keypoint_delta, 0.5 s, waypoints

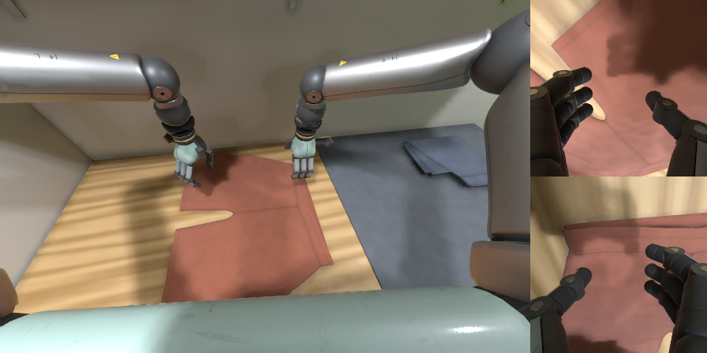R 119 492 425, -1 100 0, 12 0 -99, 59, tips 0 -40 145, 23 37 146, 0 37 146, -23 37 146. L -215 463 373, 0 100 -2, 54 1 84, 59, tips 0 40 145, 23 -37 147, 0 -37 147, -23 -37 147. Base. Head -3 52. Camera 574, 0 79 61, 100 0 0

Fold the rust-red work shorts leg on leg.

R503528535499500505500500496t500500500i500500500m500500500r500500500 L437556613455501518546501484t500500500i500500500m500500500r500500500 B500500500 E500500
